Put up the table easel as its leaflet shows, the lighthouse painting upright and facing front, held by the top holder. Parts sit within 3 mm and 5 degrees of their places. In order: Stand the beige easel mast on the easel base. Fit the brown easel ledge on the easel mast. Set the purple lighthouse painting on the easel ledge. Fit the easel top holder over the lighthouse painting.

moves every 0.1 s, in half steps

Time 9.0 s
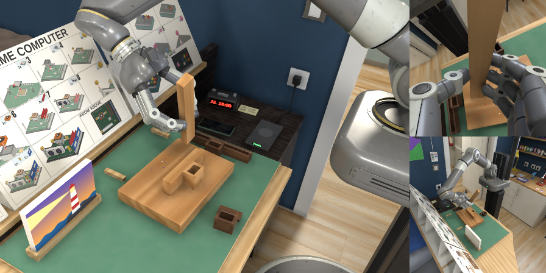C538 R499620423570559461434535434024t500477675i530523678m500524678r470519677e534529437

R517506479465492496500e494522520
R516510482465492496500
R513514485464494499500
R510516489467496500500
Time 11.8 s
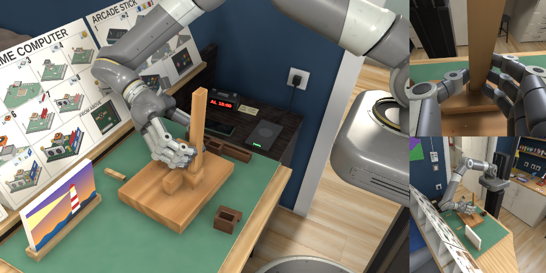C538 R504639417572541444438500421024t500477675i530522678m500524678r470518677e529546448

hold
Rt500513496i500494498m500485495r500500501
Rt500497505i500511503m500504503r500522507
Rt500466509i500560502m500535506r500570501
R502504499t500448506i500592486m500555503r500585492
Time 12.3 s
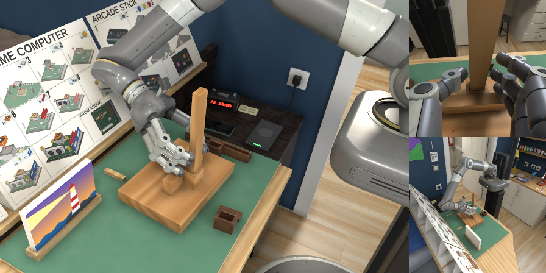C538 R504639417572541444439500421055t500462682i530555684m500541684r470559685e529547448

Rt500443499i500585476m500556497r500579476
Rt500455493m500537494r500539482
Rt500475493m500519494r500516490
R500500500t500487495i500508494m500508497r500512490
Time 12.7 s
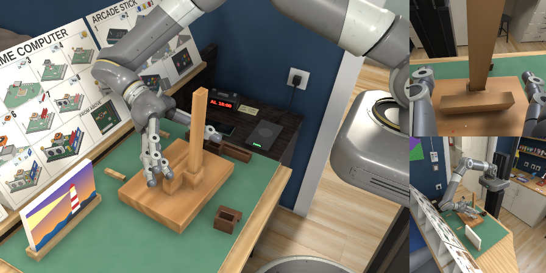C538 R504639417572541444439500421152t500412678i530622659m500589679r470615665e529547448

Rt500492497r500510492
Rt500496498
Rr500504497
hold
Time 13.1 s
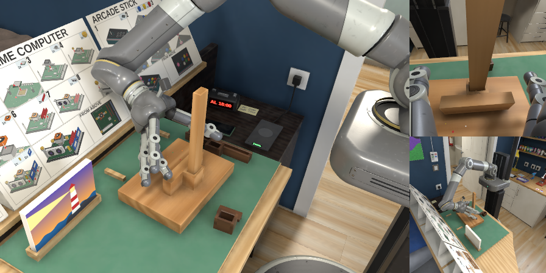C538 R504639417572541444439500421152t500408676i530625657m500590678r470625657e529547448

hold
hold
hold
hold
hold
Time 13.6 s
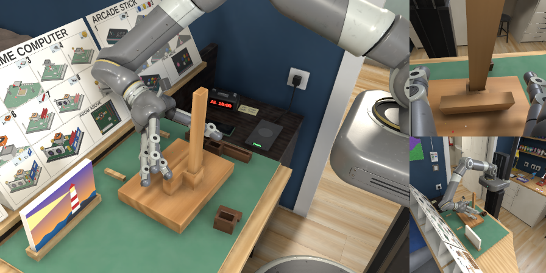C538 R504639417572541444439500421152t500408676i530625657m500590678r470625656e529547448

R495496502
R486492508
R479488516
R473484523502504499500
